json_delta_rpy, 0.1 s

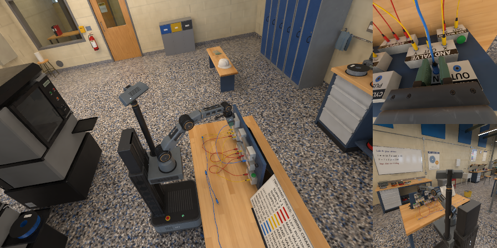R 648 179 254, 21 1 -98, 0 100 1, 20. Base. Camera 323 -980 1327, -3 76 -65, 98 -9 -15

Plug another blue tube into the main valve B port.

{"arm": {"position": {"x": -0.6, "y": -0.6, "z": 2.0}, "grip": 0.29}}
